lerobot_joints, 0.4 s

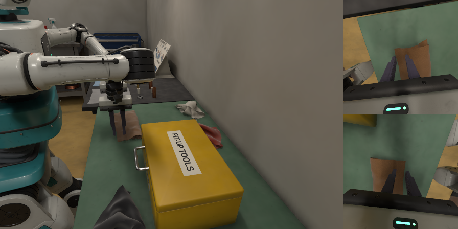R joints 91 10 -110 107 85 -71 20, 342 7 27, 1 0 -100, -98 21 -1, 30. L joints 95 49 -115 120 -99 70 150, 372 204 28, 0 0 -100, 98 -21 0, 30. Torso joints 360. Base. Camera 215 -765 511, 40 79 -46, 90 -43 3
{"right_j1.pos": 91.4, "right_j2.pos": 9.8, "right_j3.pos": -109.7, "right_j4.pos": 107.0, "right_j5.pos": 85.2, "right_j6.pos": -71.3, "right_j7.pos": 19.7, "right_grip.pos": 24, "left_j1.pos": 94.6, "left_j2.pos": 49.2, "left_j3.pos": -115.2, "left_j4.pos": 120.3, "left_j5.pos": -98.8, "left_j6.pos": 69.8, "left_j7.pos": 150.0, "left_grip.pos": 24, "t1.pos": 359.6, "forward.pos": 0.0, "left.pos": 0.0, "turn_left.pos": 0.0}

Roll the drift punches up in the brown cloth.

{"right_j1.pos": 90.5, "right_j2.pos": 9.9, "right_j3.pos": -110.2, "right_j4.pos": 105.5, "right_j5.pos": 84.6, "right_j6.pos": -70.7, "right_j7.pos": 18.4, "right_grip.pos": 24, "left_j1.pos": 93.4, "left_j2.pos": 48.5, "left_j3.pos": -115.4, "left_j4.pos": 119.0, "left_j5.pos": -99.6, "left_j6.pos": 69.0, "left_j7.pos": 149.8, "left_grip.pos": 24, "t1.pos": 359.6, "forward.pos": 0.0, "left.pos": 0.0, "turn_left.pos": 0.0}
